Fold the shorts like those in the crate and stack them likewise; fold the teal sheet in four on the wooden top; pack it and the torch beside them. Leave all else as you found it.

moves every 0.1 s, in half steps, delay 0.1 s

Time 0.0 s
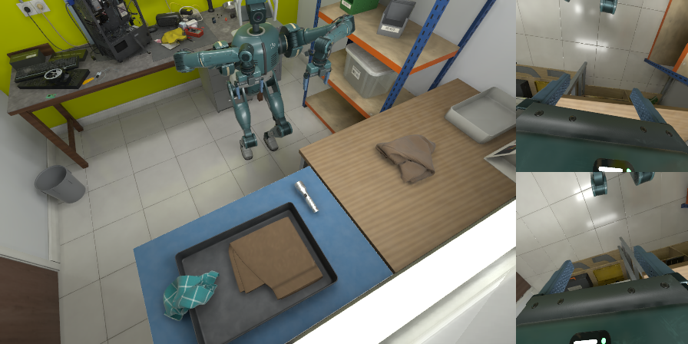C557 R480700497500600499593500537110e406659508 L565707515501600501593499537110e605663577

hold
R500480484498500499500 L513478494498500499500
R499452459493500496500 L533446485491500498500
R497432443489500497500 L546424479489500497500
R498426438487500497500 L550418478488500495500
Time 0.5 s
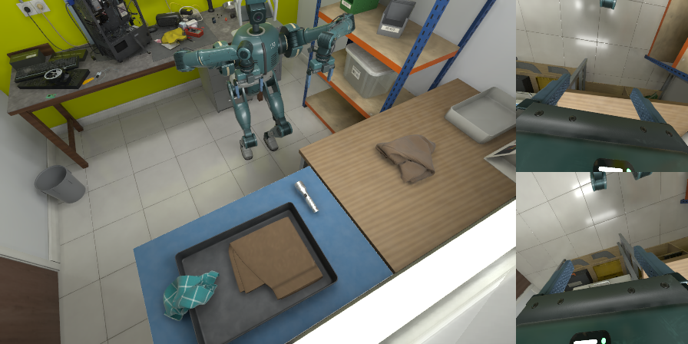C557 R480693491502600496593500537110e407658508 L569700513501600496593500537110e605662578

R498426438488500495500e517476508 L550418478488500495500e488472509
R498426438488500495500e519474509 L550416478486500495500
R498428438486500495500 L550418480488500495500
R498428438486500495500 L550418478488500495500
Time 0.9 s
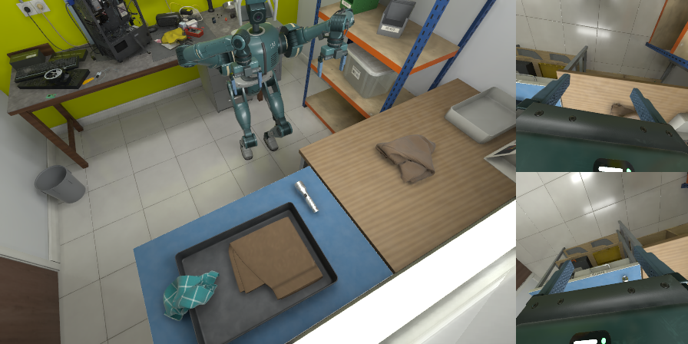C557 R479677478505599487593500537110e411654509 L580682508505599488593500537110e603656580

R497426437488500495500 L549418476488502495500
R498426438488500495500 L550420478488500493500
R497428437486500495500 L550418478486500494500
R497426437486500495500 L549418476486500495500e458466483
